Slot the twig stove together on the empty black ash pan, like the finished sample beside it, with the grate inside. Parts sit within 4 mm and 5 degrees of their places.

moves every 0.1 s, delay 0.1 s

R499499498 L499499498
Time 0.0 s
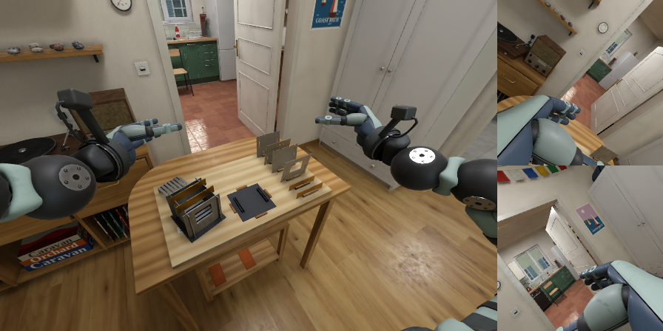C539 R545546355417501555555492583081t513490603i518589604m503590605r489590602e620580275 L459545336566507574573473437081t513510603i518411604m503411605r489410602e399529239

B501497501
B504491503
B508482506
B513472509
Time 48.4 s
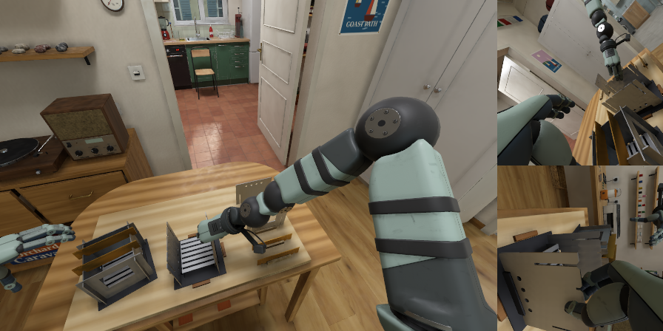C539 R473629328477585547408498460001t512533604i520547606m505547605r492536547e551533309 L398602296529591530438542434081t513522596i518399597m503398598r490398595e379571199

Rt500488500i500510499m500510499r500499504
Rt500490501i500508500m500508500r500498505
Rr500499505
R501497499r500499504
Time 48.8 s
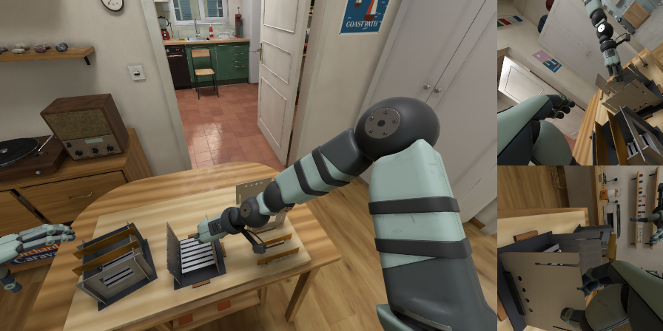C539 R473629328477585547408498460021t512522605i520556605m505556605r492534552e551533309 L398602296529591530438542434081t513522596i518399597m503398598r490398595e379571199

R501492499r500500503
R502484499
R502472500500500501500
R503467501499501501500e514485486
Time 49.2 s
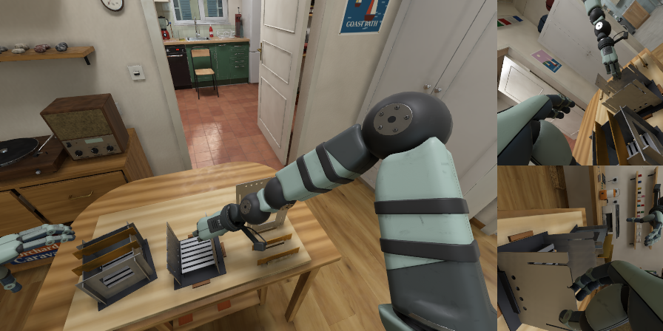C539 R473622328477585547408497460022t512521605i520557605m505556605r492534555e553529306 L398602296529591530438542434081t513522596i518399597m503398598r490398595e379571199

R504470504497504502500
R507478509495507504500
R509487513493510505500
R511495516491512506500
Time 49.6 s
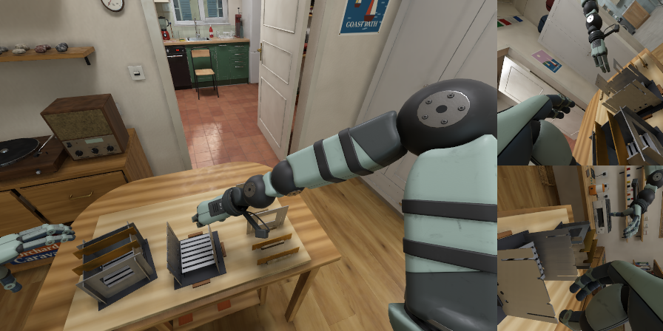C539 R475613332477587543405490470022t512521605i520557605m505556605r492534555e560526303 L398602296529591530438542434081t513522596i518399597m503398598r490398595e379571199

R512498518490513506500
R513499518490513507500
R513500517490514507500
R513499517490514507500
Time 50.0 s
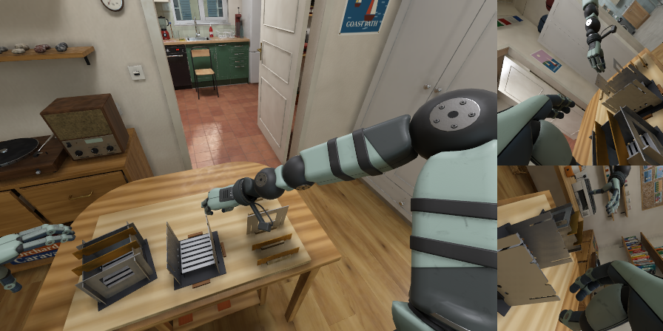C539 R480612339476591534403478491022t512521605i520557605m505556605r492534555e567530304 L398602296529591530438542434081t513522596i518399597m503398598r490398595e378571199

R512499517490513507500
R512499518490514507500
R513500518490514507500
R513499518490514507500
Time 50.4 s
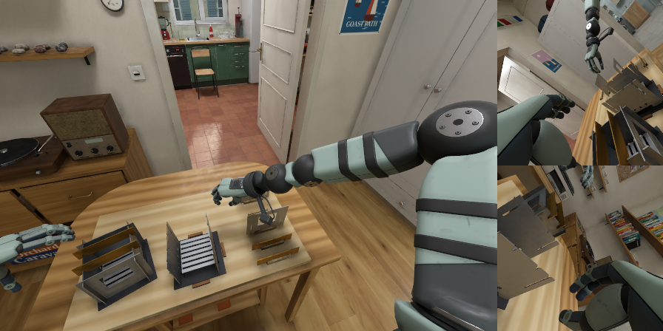C539 R485612347473593525406469515022t512521605i520557605m505556605r492534555e572534306 L397602296529591530438542434081t513522596i518399597m503398598r490398595e378571199

R513499517490513507500
R513499517490513507500
R513499518490514507500
R513500517490514506500
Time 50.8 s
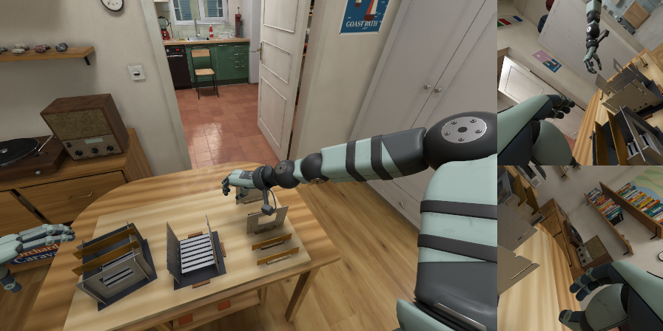C539 R489612355468593517415464539022t512521605i520557605m505556605r492534555e577538307 L397602296529591530438542434081t513522596i518399597m503398598r490398595e378571199

R513500517490514506500
R513500518490514507500
R513499518490513507500
R513499517490513507500
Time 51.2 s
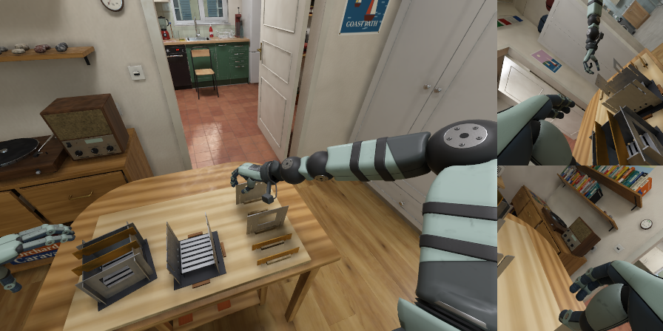C539 R494612362462592510429464560022t512521605i520557605m505556605r492534555e580541307 L397602296529591530438542434081t513522596i518399597m503398598r490398595e378571199

R513499517490514507500
R513500517490514507500
R513500517490514507500
R513500517490514507500
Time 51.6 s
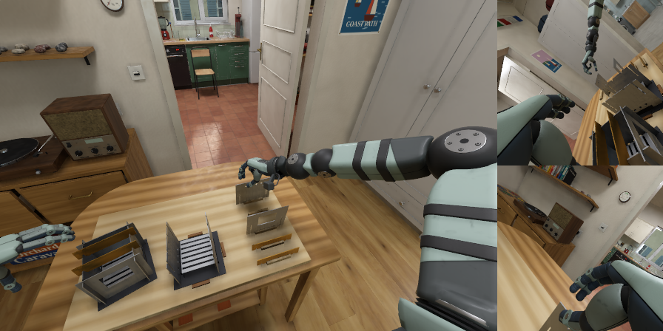C539 R499612370454589504447469579022t512521605i520557605m505556605r492534555e582544308 L397602296529591530438542434081t513522596i518399597m503398598r490398595e378571199

R513500517489514507500
R512500516490513506500
R512499516491512506500
R510502513492511505500
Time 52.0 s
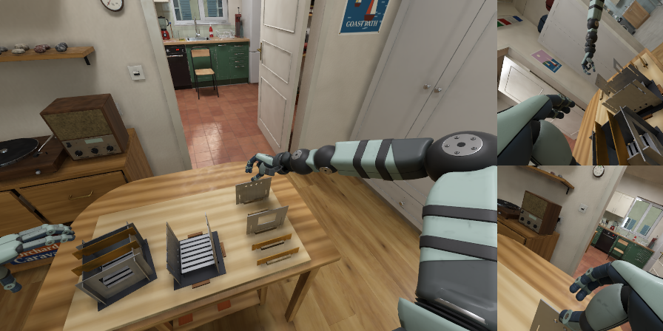C539 R504612378446584501466478591022t512521605i520557605m505556605r492534555e583546309 L397602296529591530438542434081t513522596i518399597m503398598r490398595e378571199

R508508509494508504500
R505512506496505503500
R503514503498503501500
R502511500
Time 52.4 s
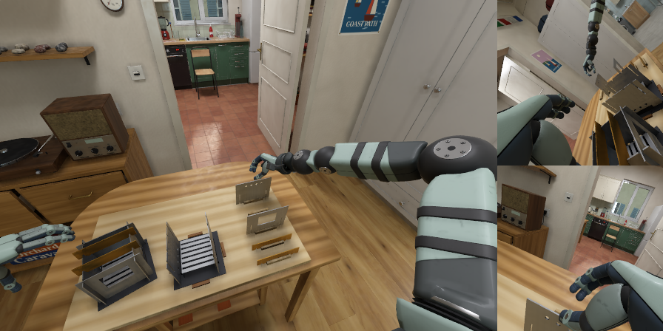C539 R506617381443582500475483595022t512521605i520557605m505556605r492534555e582549310 L397602296529591530438542434081t513522596i518399597m503398598r490398595e378571199

R501506499
hold
hold
R501503499500500501500t500503500i500498500m500499500
R501508499t500505500i500496500m500496500
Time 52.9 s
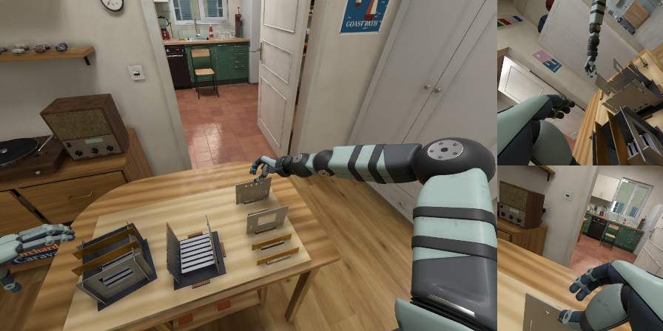C539 R506619381443582500475483595022t512521605i520557605m505556605r492534555e582550311 L397602296529591530438542434081t513522596i518399597m503398598r490398595e378571199

R502515500t501512497i499495499m500495499
R501518501500499501500t500502500i500498500m500499500
R501516501t501504499i500498500m500499500
R501511500t501513496i499493498m500494498r500500499
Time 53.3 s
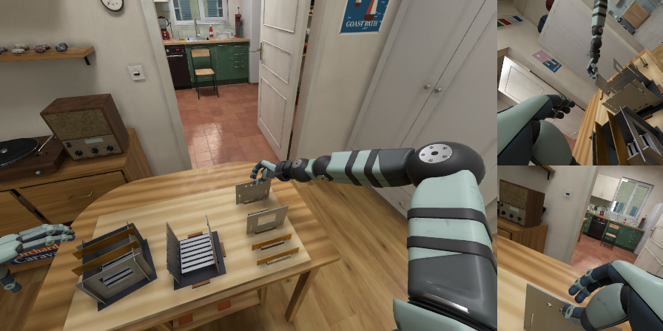C539 R506625381442582499475483595011t513529604i520553605m505553605r492534555e581554313 L397602296529591530438542434081t513522596i518399597m503398598r490398595e378571199

R501505499501500500500t500498500i500499500m500499500r500500501
Ri500501500
Rr500500501
R501500499
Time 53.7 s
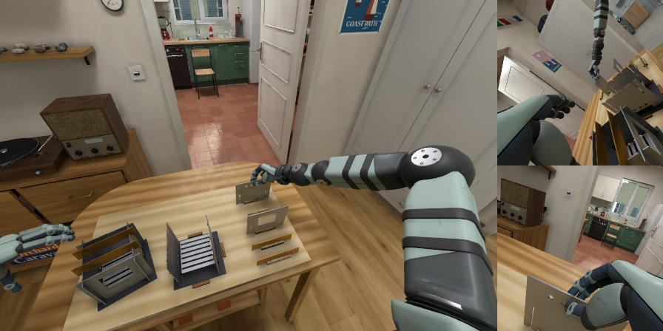C539 R506628381442582500475482595009t513529604i520551605m505551605r492534556e581555314 L397602296529591530438542434081t513522596i518399597m503398598r490398595e378571199

Rt500500501i500499501m500499501
Rt500504500i500496500m500496500
Ri500495500
Rt500505500i500494500m500495500
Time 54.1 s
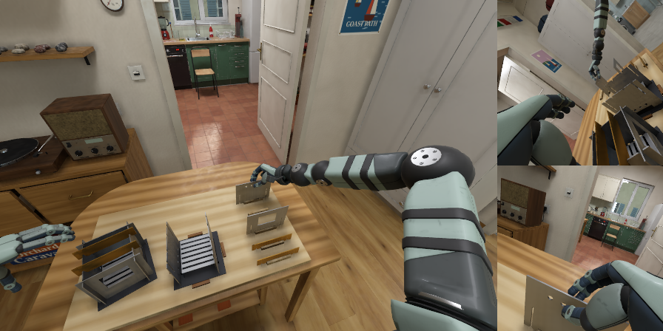C539 R506628381442582500475482595008t513529604i520550605m505550605r492534556e581555314 L397602296529591530438542434081t513522596i518399597m503398598r490398595e378571199

Rt500504500i500495500m500495500
Rt500504500i500494500
Rt500504500i500497500m500495500
Rt500501500i500498499m500499500
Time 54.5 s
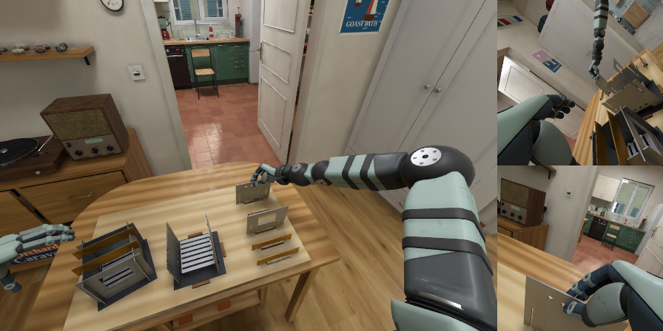C539 R506628381442582500475482595000t513533605i520545606m505545606r492534556e581555314 L397602296529591530438542434081t513522596i518399597m503398598r490398595e378571199

Rt502515494i497491496m499493496r500500498
Rt504529484i496484492m499486491
R501499498t506537475i495481489m498482487r500500497
R501493499m499483488e502500499
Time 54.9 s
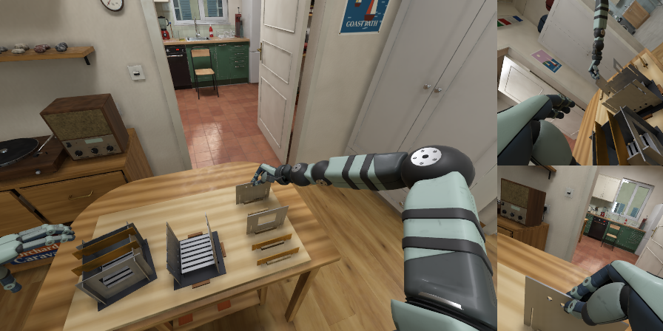C539 R506628381442582500475483595000t512535604i518543606m504544605r492534554e581555314 L397602296529591530438542434081t513522596i518399597m503398598r490398595e378571199

R501486499t506536476i496479488m499481488r500500498
R496473497499500500500t506535477r500500498
R490464495r500500498
R480457493498500499500
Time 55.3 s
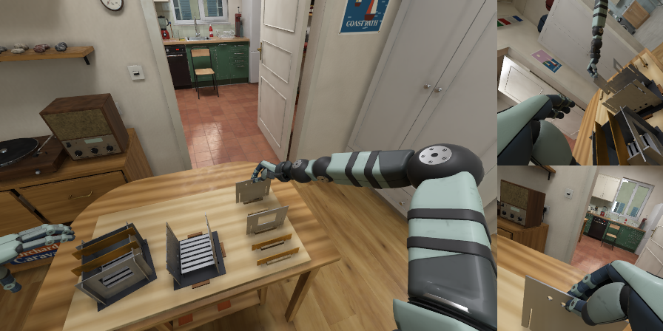C539 R505620381442582499475484595000t513535604i520543605m505544605r492534552e581550311 L397602296529591530438542434081t513522596i518399597m503398598r490398595e378571198

R472455492497500498500i494479489m498481487r500500498
R467455492497500498500
R467458491497500499500
R468463486497500500500r500501498
